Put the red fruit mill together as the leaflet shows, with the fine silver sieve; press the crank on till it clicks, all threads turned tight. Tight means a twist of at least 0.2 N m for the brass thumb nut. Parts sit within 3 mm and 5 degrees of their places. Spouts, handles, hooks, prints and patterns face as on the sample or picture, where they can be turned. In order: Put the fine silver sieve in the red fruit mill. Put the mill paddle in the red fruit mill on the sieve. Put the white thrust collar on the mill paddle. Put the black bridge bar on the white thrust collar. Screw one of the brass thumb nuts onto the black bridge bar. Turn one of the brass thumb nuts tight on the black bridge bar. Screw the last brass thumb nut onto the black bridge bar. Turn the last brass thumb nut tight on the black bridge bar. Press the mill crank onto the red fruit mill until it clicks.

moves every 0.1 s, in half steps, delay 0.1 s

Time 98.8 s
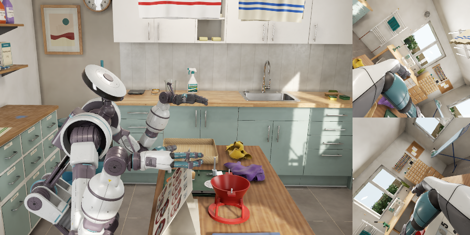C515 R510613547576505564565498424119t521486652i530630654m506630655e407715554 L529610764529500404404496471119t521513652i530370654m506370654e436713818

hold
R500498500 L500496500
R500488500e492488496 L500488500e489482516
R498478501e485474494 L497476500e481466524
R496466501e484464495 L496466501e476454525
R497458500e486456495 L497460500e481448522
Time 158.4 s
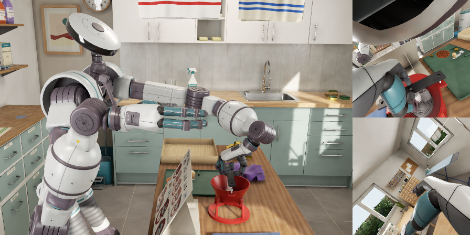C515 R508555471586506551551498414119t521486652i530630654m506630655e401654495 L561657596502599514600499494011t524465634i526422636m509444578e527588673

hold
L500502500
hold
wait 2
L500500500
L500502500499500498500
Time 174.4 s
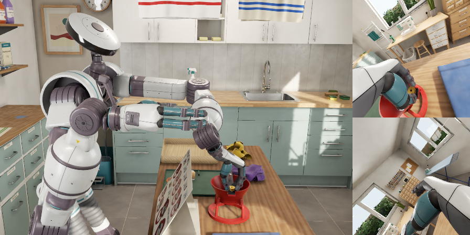C515 R508555471586506551551498414119t521486652i530630654m506630655e401654495 L560657572500600501405500470017t520462652i533424654m508424654e528578674

L500500500497616500500
L500500500496610501500e498480601
L501500502497602502500
L500500500497592502500e494484562
L500500500497582502500
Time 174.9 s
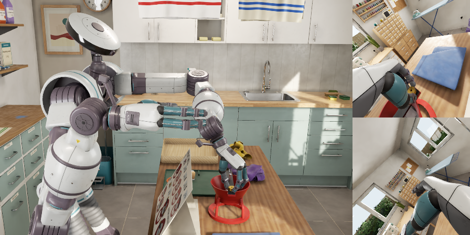C515 R508555471586506551551498414119t521486652i530630654m506630655e401654495 L559657573501600502420499561017t521462653i533423654m508424654e528571698

L502500499497572502500
L500500497497564502500e498492514
L500500497497558502500
L499500498498556501500
L499500498498556501500
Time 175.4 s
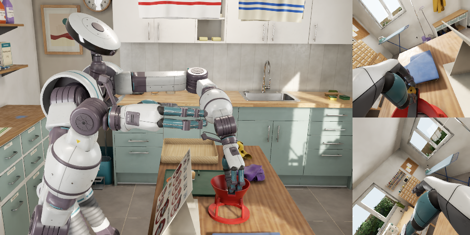C515 R508555471586506551551498414119t521486652i530630654m506630655e401654495 L560657573501600500468500595017t521462653i533424654m508425654e528569704

L499500498498560501500e497586500
L500500500498564501500
L500500500498572501500e495592466
L499500498501580502500
L499502498501590502500
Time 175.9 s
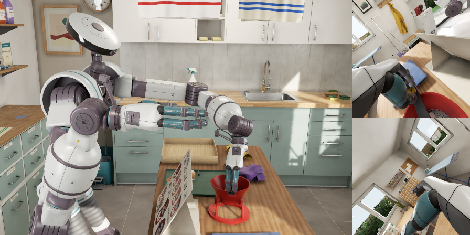C515 R508555471586506551551498414119t521486652i530630654m506630655e401654495 L560657573501600500518500598017t521462653i533424655m508425654e527587702

L499500498501598502500e501522394
L499500498500604500500
L499502498502610499500e493492358
L499502498503616500500
L498502497504618499500e475472344
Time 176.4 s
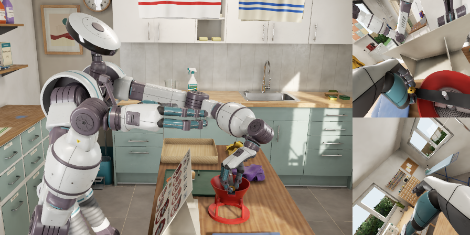C515 R508555471586506551551498414119t521486652i530630654m506630655e401654495 L560657573501600498591500541017t521462653i533424654m508425654e527594677

L498502497504610499500
L498500497504592499500m501502499
L497500500504568499500
L497500500503536498500
hold
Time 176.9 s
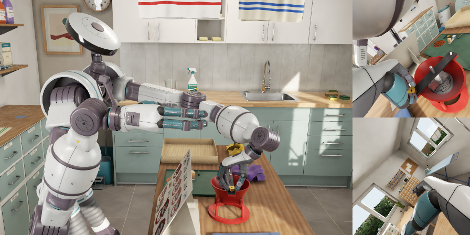C515 R508555471586506551551498414119t521486652i530630654m506630655e401654495 L560657573499600498593500464017t522462653i533424654m509425654e521589648

hold
hold
L499500498504498499500t499494498i500503499m500501499
L500498500503494500500t500499500i500501500m500501500
L500498500502488499500t500501500i500499500m500499500e505494504
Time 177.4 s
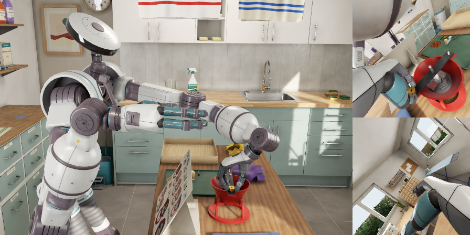C515 R508555471586506551551498414119t521486652i530630654m506630655e401654495 L560657573500600499593500463017t522462653i533424654m509425654e520589646

L500496500502480499500
L503496500502462499500t500501500i499499500m500499500
L501500502500440500500t500501500i499499500m500499500
L502500503500414500500t500504500i500496500m500496500e524518592
L502500503500394500500m500496500
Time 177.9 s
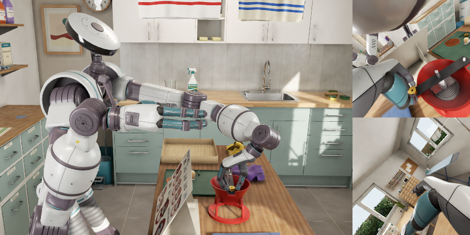C515 R508555471586506551551498414119t521486652i530630654m506630655e401654495 L560656572500600500600500496022t522465653i533421655m509423654e522590652

L502498506500386500500e525520646
L498500504498384501500i500498500m500497500
L500496503497388502500t500499500e508506644
L500496500496394501500m500498500
L500498500497406500500e500476607
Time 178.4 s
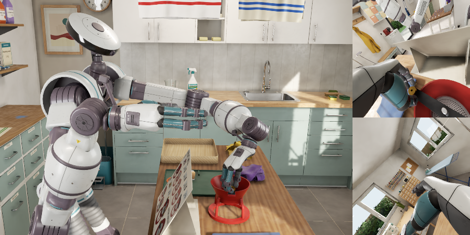C515 R508555471586506551551498414119t521486652i530630654m506630655e401654495 L560656573500600502559499581030t522467653i533417655m509418654e527593685

L497502500497414500500e502456583
L498500501497422500500e503436560
L500496500497430500500
L498502501497438500500t500501500
L497502500499442498500e502426509
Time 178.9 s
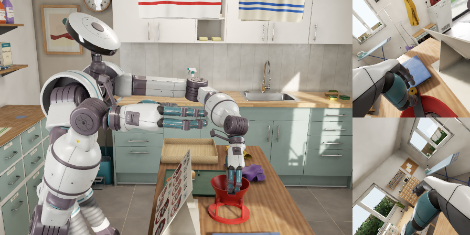C515 R508555471586506551551498414119t521486652i530630654m506630655e401654495 L560656573499600501492499600030t522467653i533417655m509417654e528581704

L500498500499444498500
L499498498500444497500
L498504501502442499500e500474490
L500500500502438499500
L503498500500430500500
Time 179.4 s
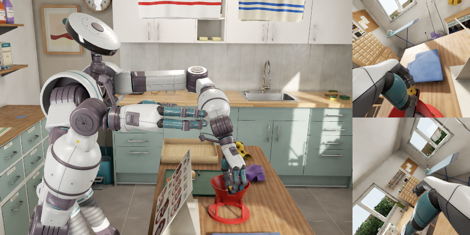C515 R508555471586506551551498414119t521486652i530630654m506630655e401654495 L560656573500600500444499583030t522468653i533417655m509417654e528568703

L502500499499424498500e505512466
L500500497502412499500
L500500497503398498500e506512421
L498502497503388498500e503516400
L499502498504384499500
